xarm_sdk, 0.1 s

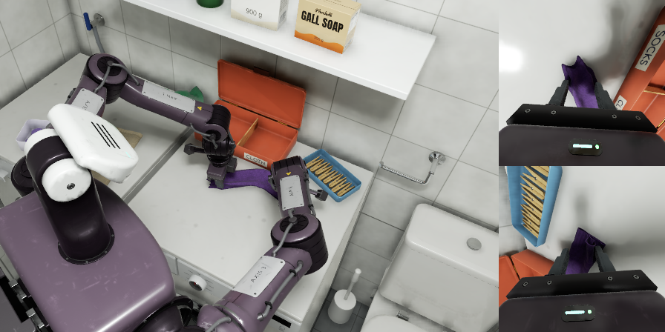R 668 99 31, 41 24 -88, -74 -47 -48, 50. L 554 283 32, 22 14 -97, 81 52 26, 50. Base. Camera -32 -420 1118, 47 47 -75, 75 -66 5
right.set_servo_cartesian([667.7, 98.9, 31.3, -151.5, -0.9, -57.9])
right.set_gripper_position(386)
left.set_servo_cartesian([553.9, 283.0, 32.1, 164.8, 0.0, 122.6])
left.set_gripper_position(389)
base.move(0.0, 0.0, 0.0)

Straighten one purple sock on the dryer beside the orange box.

right.set_servo_cartesian([660.2, 94.3, 58.2, -153.7, -1.5, -57.9])
left.set_servo_cartesian([548.6, 280.2, 59.1, 170.5, -0.3, 122.1])
left.set_gripper_position(428)
base.move(0.1, 0.1, 0.0)
